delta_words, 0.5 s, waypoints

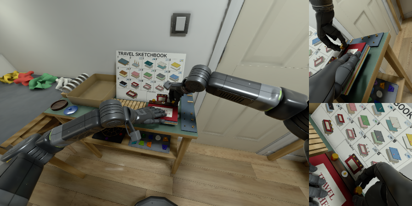R 100 377 411, -4 100 -1, -24 0 97, 20, tips 14 30 124, 24 64 125, 6 65 125, -10 40 62, -21 39 56. L -30 426 285, 9 99 8, -77 12 -62, 30, tips 56 -104 75, 27 -143 96, 4 -154 102, -18 -145 98, -40 -123 85. Base. Head 4 33. Camera 1258, -1 68 73, 100 1 0

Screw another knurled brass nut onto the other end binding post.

R right 1 away 2 tipaway 3 ccw 53 tipleft 1 close 4t500504500i500496500m500496500r500501503l500500503 L left 3 down 11 near 2 tipnear 3 tipleft 3 close 15t500500500i500500500m500523519r500501501l500501501 B500500500
